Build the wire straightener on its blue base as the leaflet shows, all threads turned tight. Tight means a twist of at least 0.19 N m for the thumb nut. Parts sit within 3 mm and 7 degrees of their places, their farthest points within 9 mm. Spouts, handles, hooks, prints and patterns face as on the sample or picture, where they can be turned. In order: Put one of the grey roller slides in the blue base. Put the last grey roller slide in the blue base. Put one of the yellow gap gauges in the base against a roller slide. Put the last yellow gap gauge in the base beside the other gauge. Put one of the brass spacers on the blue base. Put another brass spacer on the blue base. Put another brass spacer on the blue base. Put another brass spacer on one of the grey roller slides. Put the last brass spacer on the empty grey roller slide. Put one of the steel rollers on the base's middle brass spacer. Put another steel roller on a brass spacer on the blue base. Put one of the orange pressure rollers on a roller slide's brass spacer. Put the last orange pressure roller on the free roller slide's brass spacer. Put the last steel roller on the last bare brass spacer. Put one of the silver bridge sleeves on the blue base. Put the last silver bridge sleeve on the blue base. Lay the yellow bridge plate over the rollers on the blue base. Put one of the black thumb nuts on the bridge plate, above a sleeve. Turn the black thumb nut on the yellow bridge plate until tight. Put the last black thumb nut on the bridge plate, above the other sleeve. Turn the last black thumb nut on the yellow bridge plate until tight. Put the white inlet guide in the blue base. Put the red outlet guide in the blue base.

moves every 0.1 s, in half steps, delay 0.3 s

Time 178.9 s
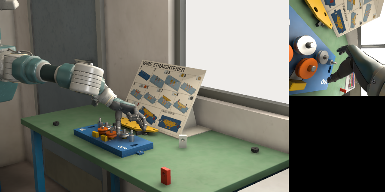C513 R485630660527582450589500546096t515489623i523605624m506600625r490540566l478539560e451564594

R499480504t500510501i500492501m500489500
R498468516503498503500t500508501i500494500m500495500
R499462541510496508500t500506500i500497500m500495500
R499466567518494512500t500504501i500497501m500498500
R500478590521492515500t500501500i500498500m500499500
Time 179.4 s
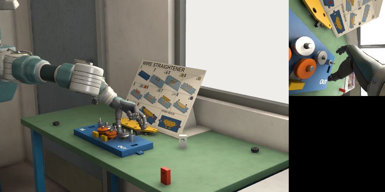C513 R486628661526582450589500546088t515495624i523598625m506598625r490540566l478539560e451564593

R500492600525492518500m500499500
R501502605527490518500
R499506604529490519500
R500508602529490519500e526488551
R500510602527492516500e523488552
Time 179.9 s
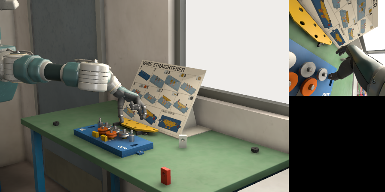C513 R486623681518592466586502552082t515499624i523595625m506596625r490540566l479539560e455563601

R502512603527490516500e519496551
R499524596527490516500e516508547
R500536582524492511500e513514544
R498548557517494508500
R498550528509498504500
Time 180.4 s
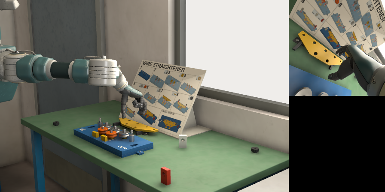C513 R487626708505599489580502559082t515498624i523595625m506596625r490540566l479539560e462562615

R498540508
R496524499
hold
hold
hold
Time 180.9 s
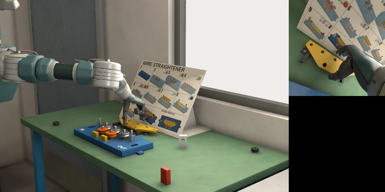C513 R487637719500600500578500562082t515498624i523595625m506595625r490540566l479539560e464566622

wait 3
R500510498
R502520498t500503500i500496500m500497500
R500522498t500505500i500494500m500495500
R498516500t500505500i500494500m500495500
Rt500505500i500494500m500495500
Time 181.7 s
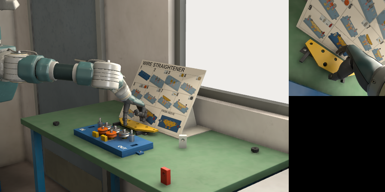C513 R487638718500600500579500562081t515498624i523595625m506595625r490540566l479539560e464567622

Rt500505500i500494500m500495500
Rt500505500i500494500m500495500
Rt499500500i501500500m500495500
Rt500502500i500499500m501500500
Rt501515500i499493500m500495499r500500499l500500499
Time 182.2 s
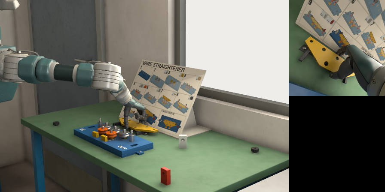C513 R487641718500600500579500562067t515505624i523586625m506587625r490540566l479539560e464568623

Rt502529497i499486499m500489498r500500497l501500497
Rt502537494i499481499m500483497
Rr500500497l501500497
Rt502536493i498480498m499482496r500500497
Rl500500498
R498490500t503536493r500500497l500500498
R496474499
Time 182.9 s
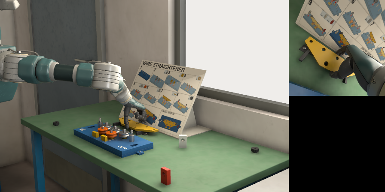C513 R487641718500600500579500562063t515508624i524585626m507586625r491540563l479539557e464568623

R492448490r500500497l500501498
R481424473
R466420449
R451438426r499501499l500501498
R443464407
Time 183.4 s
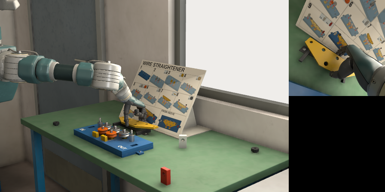C513 R487637718500600500579500562063t515508625i523585626m506585625r491540559l479540554e464567621

R438480400
R438488400r500502499l500501499
R438492402
R443498414
R456500433
